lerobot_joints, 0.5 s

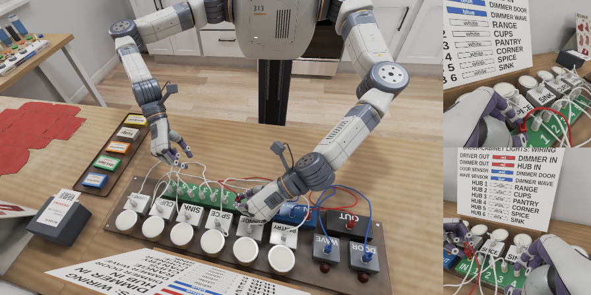R joints 84 56 -91 96 80 -35 57, 637 -180 943, 1 57 -82, 100 -2 0, 13, tips 15 27 124, 15 67 125, 7 43 74, -10 40 66, -21 39 60. L joints 72 20 -83 53 121 -37 2, 699 -12 871, -25 -67 -70, -93 36 -1, 2, tips 15 -35 124, 17 -58 126, 7 -45 63, -10 -43 56, -22 -42 51. Torso joints 652. Base. Camera 1011 91 1485, -61 -25 -75, -25 96 -12
{"right_j1.pos": 83.5, "right_j2.pos": 55.7, "right_j3.pos": -91.0, "right_j4.pos": 96.4, "right_j5.pos": 79.6, "right_j6.pos": -35.3, "right_j7.pos": 57.3, "right_grip.pos": 14, "right_thumb_x.pos": 14.8, "right_thumb_y.pos": 26.9, "right_thumb_z.pos": 124.0, "right_index_x.pos": 15.1, "right_index_y.pos": 66.7, "right_index_z.pos": 125.4, "right_middle_x.pos": 6.7, "right_middle_y.pos": 43.3, "right_middle_z.pos": 73.7, "right_ring_x.pos": -9.8, "right_ring_y.pos": 40.3, "right_ring_z.pos": 65.9, "right_little_x.pos": -21.4, "right_little_y.pos": 38.9, "right_little_z.pos": 59.6, "left_j1.pos": 71.7, "left_j2.pos": 20.0, "left_j3.pos": -82.6, "left_j4.pos": 53.3, "left_j5.pos": 120.8, "left_j6.pos": -37.4, "left_j7.pos": 2.2, "left_grip.pos": 2, "left_thumb_x.pos": 15.4, "left_thumb_y.pos": -34.7, "left_thumb_z.pos": 124.0, "left_index_x.pos": 16.6, "left_index_y.pos": -58.0, "left_index_z.pos": 125.5, "left_middle_x.pos": 6.9, "left_middle_y.pos": -44.8, "left_middle_z.pos": 62.7, "left_ring_x.pos": -9.8, "left_ring_y.pos": -42.7, "left_ring_z.pos": 55.7, "left_little_x.pos": -21.8, "left_little_y.pos": -42.2, "left_little_z.pos": 51.0, "t1.pos": 652.2, "forward.pos": 0.0, "left.pos": 0.0, "turn_left.pos": 0.0}

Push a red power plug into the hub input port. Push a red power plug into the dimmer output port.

{"right_j1.pos": 83.5, "right_j2.pos": 55.7, "right_j3.pos": -91.0, "right_j4.pos": 96.3, "right_j5.pos": 79.6, "right_j6.pos": -35.3, "right_j7.pos": 57.2, "right_grip.pos": 14, "right_thumb_x.pos": 14.8, "right_thumb_y.pos": 27.0, "right_thumb_z.pos": 124.0, "right_index_x.pos": 14.7, "right_index_y.pos": 66.5, "right_index_z.pos": 125.0, "right_middle_x.pos": 6.7, "right_middle_y.pos": 43.4, "right_middle_z.pos": 73.9, "right_ring_x.pos": -9.8, "right_ring_y.pos": 40.4, "right_ring_z.pos": 65.8, "right_little_x.pos": -21.2, "right_little_y.pos": 38.9, "right_little_z.pos": 59.7, "left_j1.pos": 70.9, "left_j2.pos": 19.5, "left_j3.pos": -82.1, "left_j4.pos": 52.3, "left_j5.pos": 120.9, "left_j6.pos": -37.4, "left_j7.pos": 1.2, "left_grip.pos": 0, "left_thumb_x.pos": 15.7, "left_thumb_y.pos": -43.6, "left_thumb_z.pos": 122.0, "left_index_x.pos": 17.8, "left_index_y.pos": -48.4, "left_index_z.pos": 122.2, "left_middle_x.pos": 6.9, "left_middle_y.pos": -44.8, "left_middle_z.pos": 62.7, "left_ring_x.pos": -10.0, "left_ring_y.pos": -42.1, "left_ring_z.pos": 56.2, "left_little_x.pos": -21.5, "left_little_y.pos": -42.2, "left_little_z.pos": 51.2, "t1.pos": 652.2, "forward.pos": 0.0, "left.pos": 0.0, "turn_left.pos": 0.0}
